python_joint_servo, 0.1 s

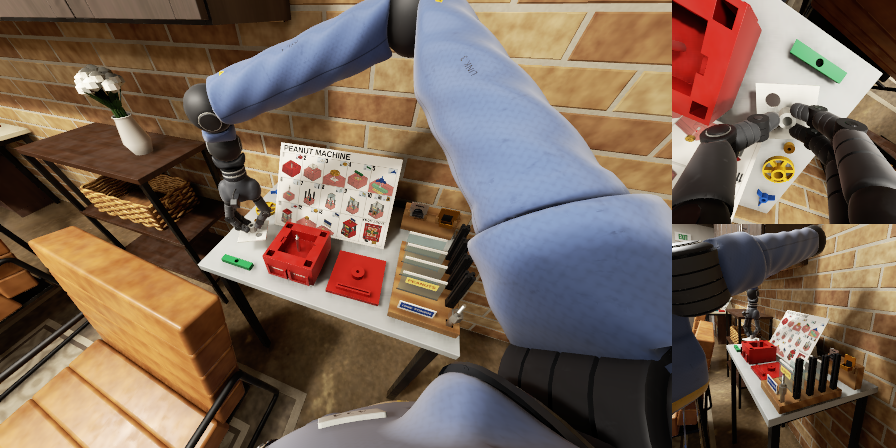R joints 114 13 -114 103 -67 19 102, 718 60 74, 0 1 -100, 22 97 1, 12, tips 0 -17 176, 15 17 177, -15 18 178. Torso joints 602. Base. Head -19 43. Camera 135 -29 574, 68 -23 -69, -32 -95 0
arm.servo_j([1.992, 0.231, -1.985, 1.797, -1.172, 0.324, 1.772])
arm.gripper.move(0.012)
arm.move_thumb(0.000, -0.017, 0.176)
arm.move_index(0.015, 0.017, 0.177)
arm.move_middle(-0.015, 0.018, 0.178)
torso.move(0.602)
base.move(0.000, 0.000, 0.000)
head.move(-0.326, 0.759)

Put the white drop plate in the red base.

arm.servo_j([2.039, 0.281, -1.943, 1.863, -1.216, 0.358, 1.912])
arm.gripper.move(0.000)
arm.move_thumb(0.000, -0.005, 0.171)
arm.move_index(0.015, 0.008, 0.174)
arm.move_middle(-0.015, 0.007, 0.174)
